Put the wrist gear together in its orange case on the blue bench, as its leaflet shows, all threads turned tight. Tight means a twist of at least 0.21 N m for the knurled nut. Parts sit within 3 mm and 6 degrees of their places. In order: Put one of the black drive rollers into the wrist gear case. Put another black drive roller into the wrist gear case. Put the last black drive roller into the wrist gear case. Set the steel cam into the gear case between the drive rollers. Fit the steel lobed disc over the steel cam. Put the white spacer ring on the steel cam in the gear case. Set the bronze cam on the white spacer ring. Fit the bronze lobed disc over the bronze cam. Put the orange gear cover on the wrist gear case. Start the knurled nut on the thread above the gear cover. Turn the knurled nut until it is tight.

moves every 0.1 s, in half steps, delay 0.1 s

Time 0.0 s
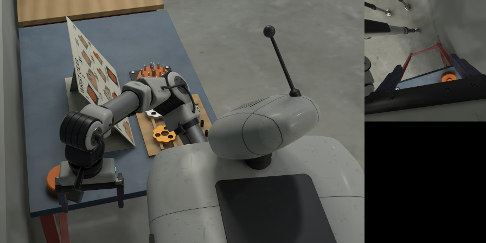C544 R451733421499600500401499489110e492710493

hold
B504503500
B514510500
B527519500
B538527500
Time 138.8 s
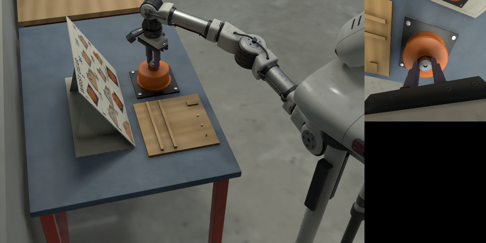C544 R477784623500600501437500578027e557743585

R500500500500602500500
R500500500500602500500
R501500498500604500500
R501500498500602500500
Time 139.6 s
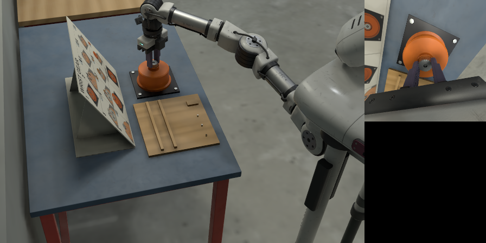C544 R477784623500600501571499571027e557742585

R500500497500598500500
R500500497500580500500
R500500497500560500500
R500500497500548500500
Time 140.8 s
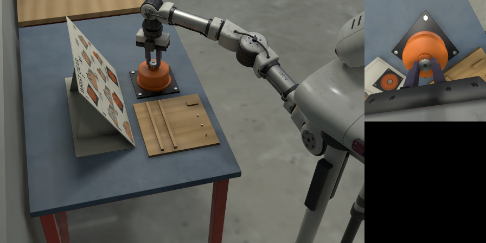C544 R477785623500600501596500471027e558740585

hold
R500500500500498500500
hold
R500500500500500500500
R501500498500510500500
R500500497500524500500
R500500497498526499500
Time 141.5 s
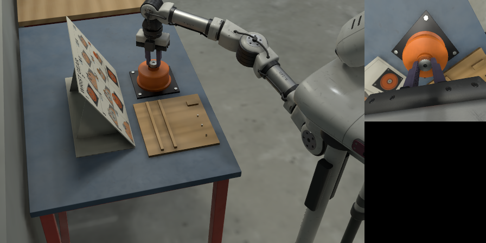C544 R477785623500600502596500471027e558740585

hold
R501500498
hold
R501500498500506500523
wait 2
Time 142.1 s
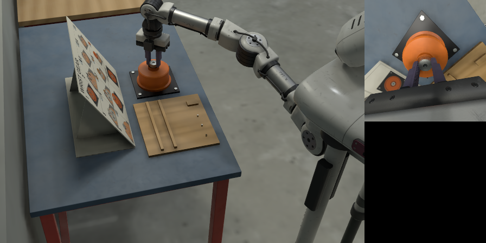C544 R477785623500600501593500462027e558740585

hold
hold
hold
R500498500
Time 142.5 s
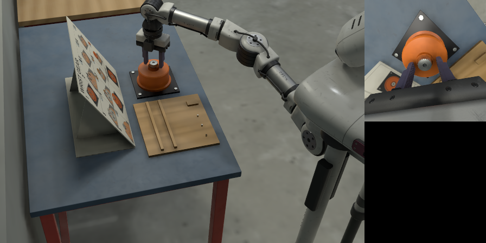C544 R477784623500600501592500461050e558740585

R500486500
R500466500
R500444497
R502424494
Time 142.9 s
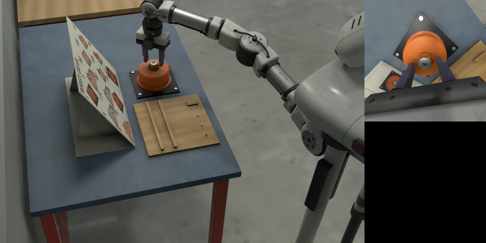C544 R477782623500600501592500460050e557739584

R510414488
R520408483
R527418478
R528430474
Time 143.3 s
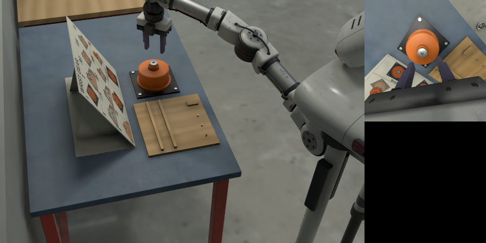C544 R479765621500600501592500460050e556731580

R524448478
R517462483
R511480491
hold
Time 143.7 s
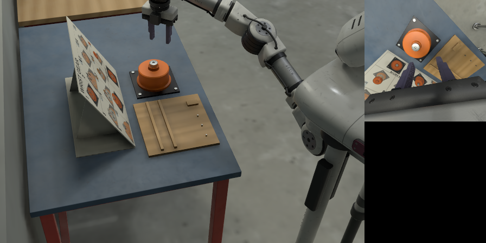C544 R484753616500600502592500460050e561725581

hold
hold
hold
hold
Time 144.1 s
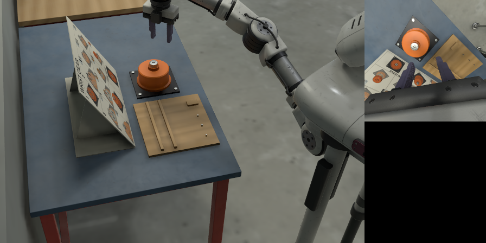C544 R484752616500600501592500460050e562724581

hold
hold
hold
hold
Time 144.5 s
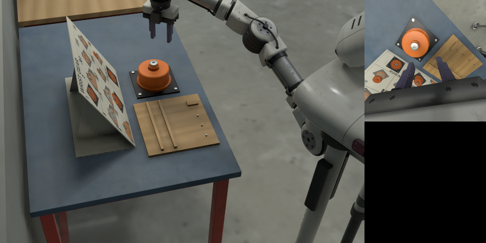C544 R484752616500600501592500460050e562724581

done
